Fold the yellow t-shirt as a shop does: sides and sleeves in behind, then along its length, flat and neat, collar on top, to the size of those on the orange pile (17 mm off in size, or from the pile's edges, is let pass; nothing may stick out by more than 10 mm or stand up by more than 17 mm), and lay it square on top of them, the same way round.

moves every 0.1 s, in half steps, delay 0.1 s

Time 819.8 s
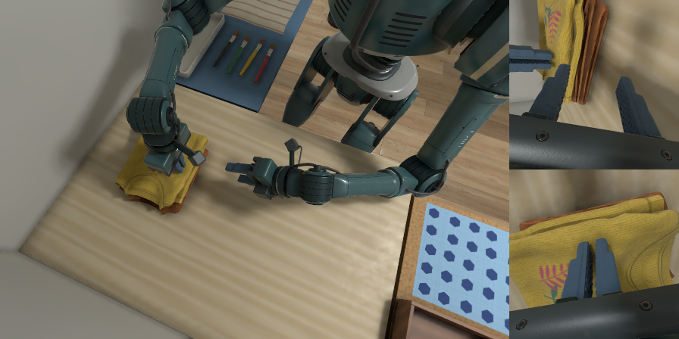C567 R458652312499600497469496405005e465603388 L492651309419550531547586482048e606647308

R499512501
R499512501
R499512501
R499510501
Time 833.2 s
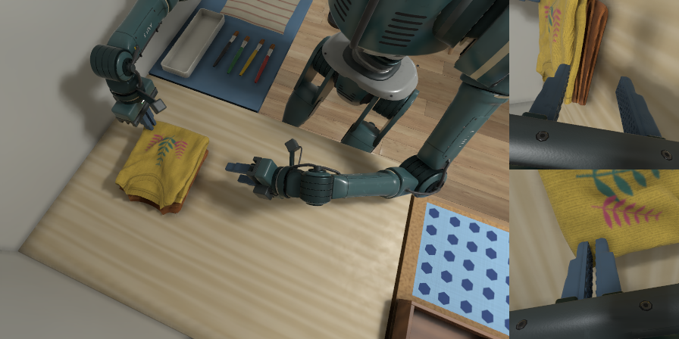C567 R433655344499600497470497405005e457602417 L492651309420550532547586482048e606646307

R504518499
R504516499
R501512499
R501510499
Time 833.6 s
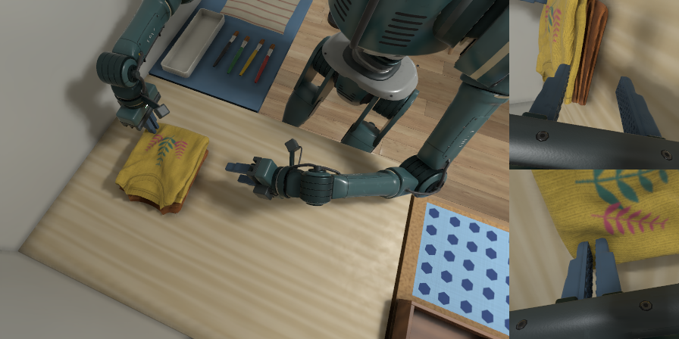C567 R434659344499600497470497405005e457604417 L492651309420550532547586482048e606646307

hold
hold
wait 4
R500492500
R501474499501500499507
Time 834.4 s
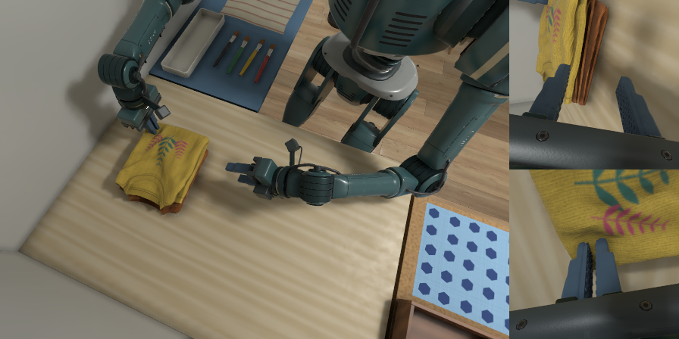C567 R434660343499600497470496405005e457604417 L492651309420550532547586482048e606646307

R503452497499500496500
R506436494494500494524
R510428490490498490500
R516430485485498484525
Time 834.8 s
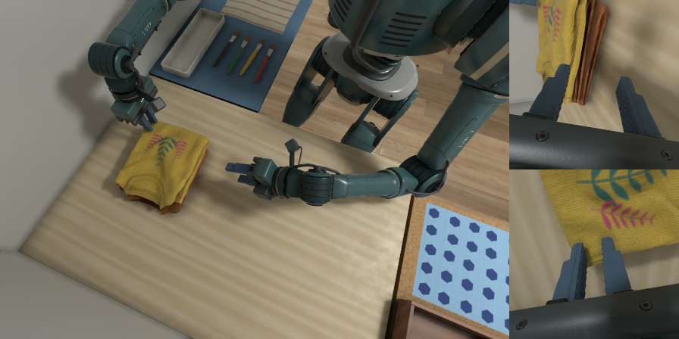C567 R435653343501600496470496405017e456601417 L492651309420550532547586482048e606647307

R521432479483496483500
R524434479483496483524
R526436477485496482500
R521438479483496480523
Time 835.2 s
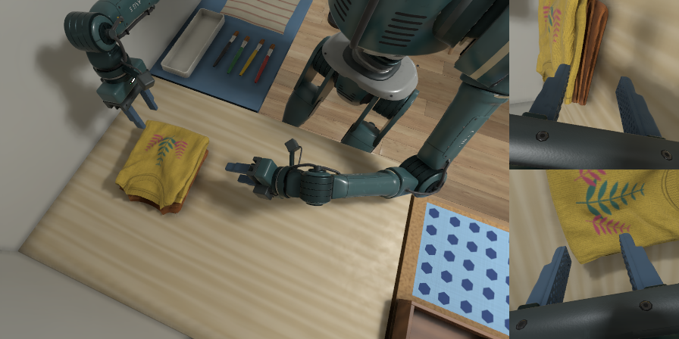C567 R439636339513598484472488405055e455597418 L492651309420550532547586482048e606646307

R521442479482494482500
R521444482482494482523
R523446480483494483500
R521448482483494483518
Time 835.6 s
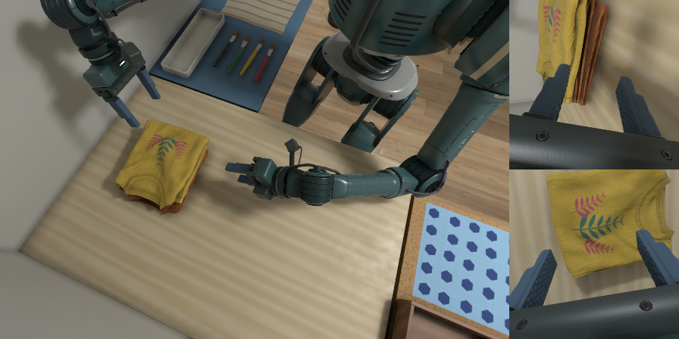C567 R444623335527592472473480406087e455595417 L492651309420550532547586482048e606646307

R520454483485494484500
R517462486487496487507
R513474490490496490500
R507484493493498493500
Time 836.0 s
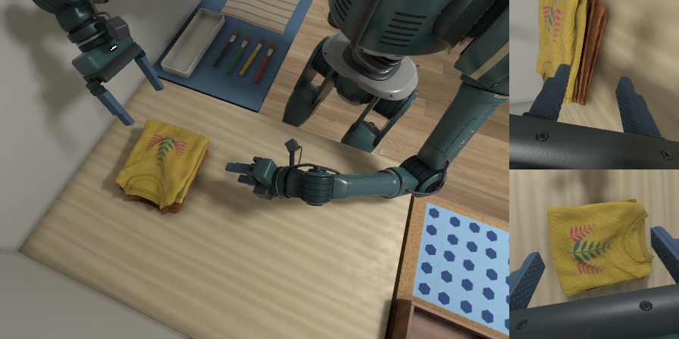C567 R447614331537586464474473407109e455594415 L492651309420550532547586482048e606646307

R504492496
hold
hold
hold
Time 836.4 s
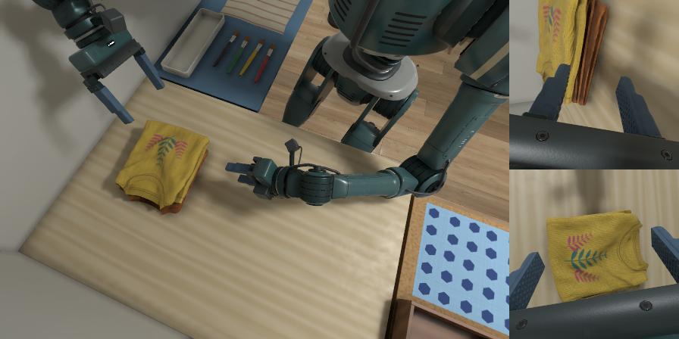C567 R449611330541582461474470408110e455594415 L492651309420550532547586482048e606646307

R490512499503500503500 L497500500494502503504
R477524497506502509494 L497500500491504506507
R465536493508502511500 L494500500486508508500
R455546491511504514494 L494502500480510511504
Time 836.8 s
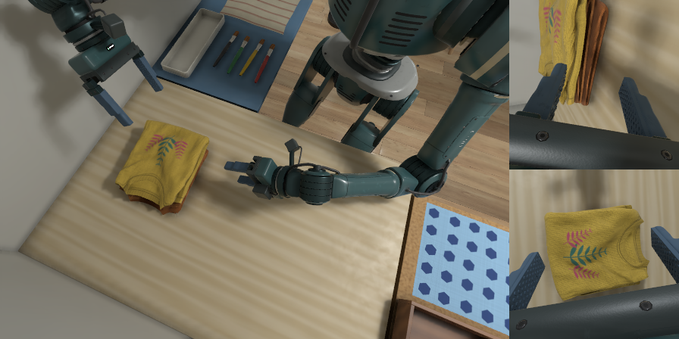C567 R447613330539584463475471408105e455594414 L491651309419550531545587478055e606646307

R452552491514504514500 L492500500477510514500
R452550491515504516496 L492500500479510513504
R455546491514504517500 L490500499479510513500
R456544493513504516497 L490502499479510513504
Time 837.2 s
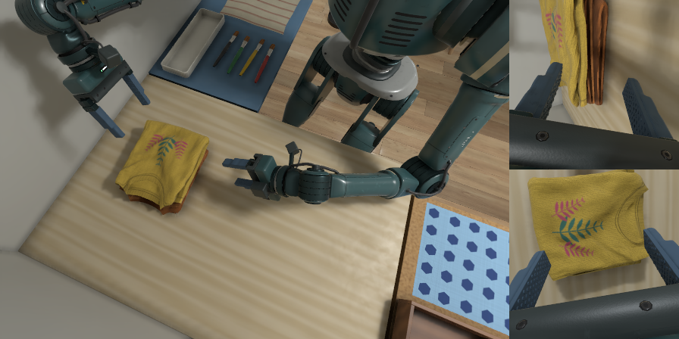C567 R438622328531590469475477406096e456594408 L490651309417547530536586464063e606646306

R459544493513504516500 L490502501477512514500
R460542494513504516496 L490500501477512514504
R463540494514504517500 L490502501479510513500
R467538496514504517496 L490502501480510514504
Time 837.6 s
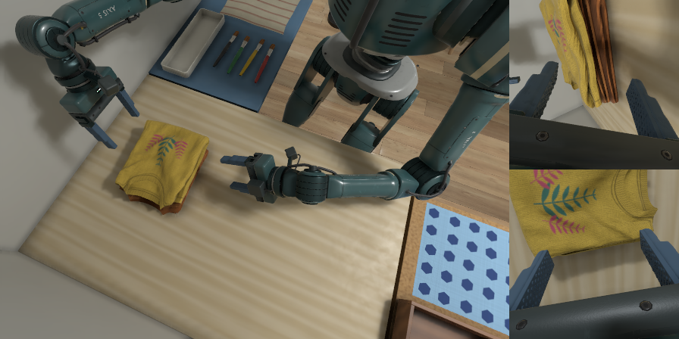C567 R428633326518596479474484405088e457593401 L487651309415544529523581446071e606645305

R472536494513504516500 L490502501480510514500
R475534497513504516496 L489502500479510513504
R480530497513504516500 L489502500479510513500
R484528499513504516500 L490502501479510513503
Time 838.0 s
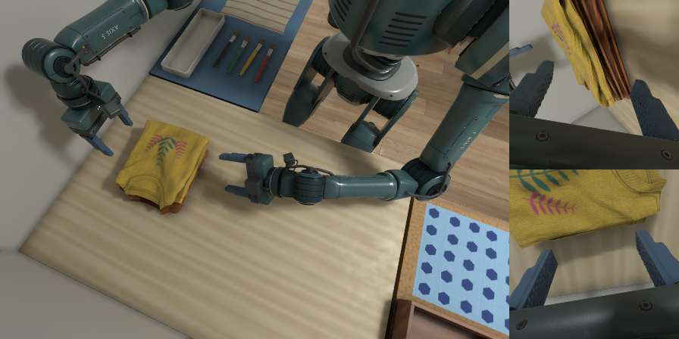C567 R423640325508599487473490404081e459593395 L485652309413540529512574434079e606645305

R490526499508502511500 L490502501477508514500
R493526499506500506500 L489502500477508514500
R493526499504500504500 L487504501477508514500
R494524497 L487504501477506514505
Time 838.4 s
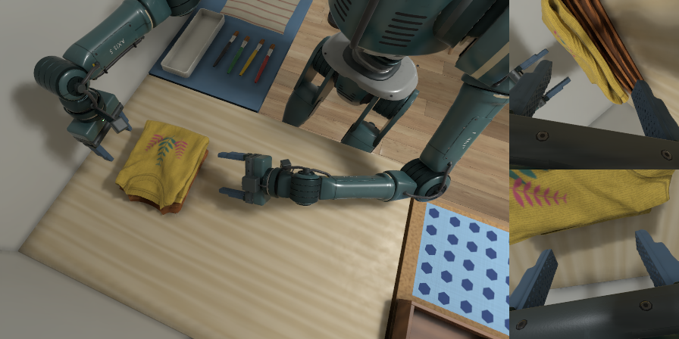C567 R420647325498600495472495404080e461594391 L483652309411536529499561421082e605644304

R496524499501500501500 L487504501479506515500
R496522499501500501500 L487506501479506515500
R496522499503500503500 L486508500477506514500
R497522500 L487508501477506514505
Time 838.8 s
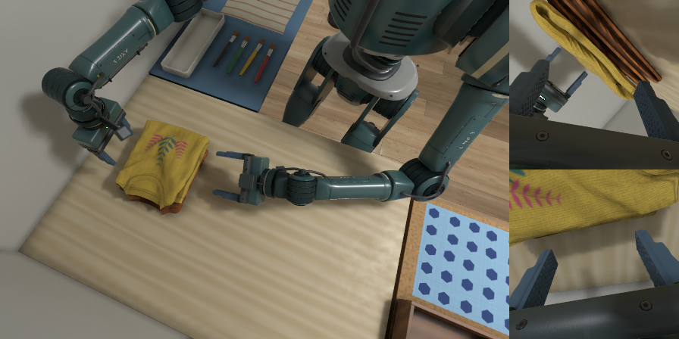C567 R419652325497600497472496404080e462595389 L480653310409531527489547412087e604644304

R499520499503500503500 L487508501477506514500
R499518499 L487508501477506514500
R497516497503500500500 L486508500477506514500
R497516500503500500500 L486510500477506514505
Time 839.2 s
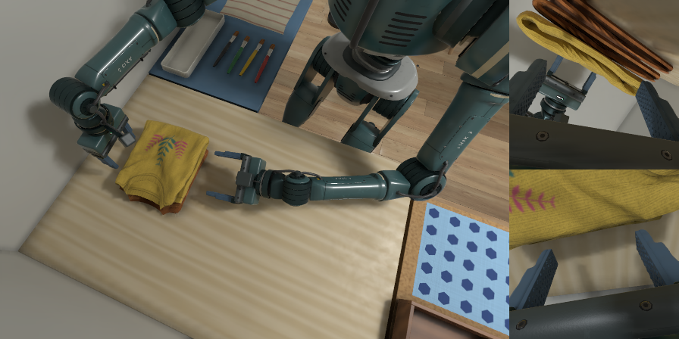C567 R418656324495600499472498404080e463596387 L477655310407526527481529406092e603644305

R499514499503498503500 L486510503477506514500
R497512500 L486508503479506513500
R497510500501500501500 L486508503482506513500
R500508500501500501500 L487508501483504511503
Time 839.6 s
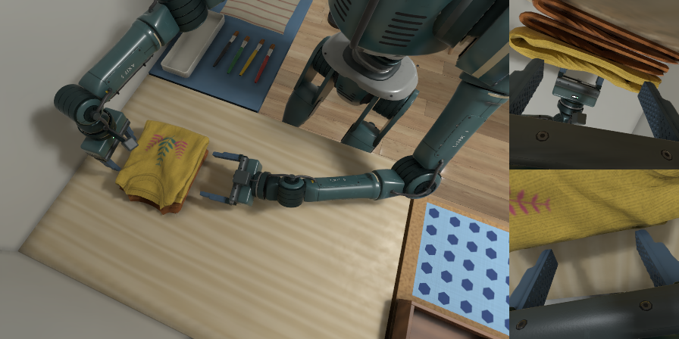C567 R418659324494600501473499404080e465597384 L474657310406521527475512404097e600645306

R500506500501500501500 L493508501487504507500
L496504501491502506500
hold
hold
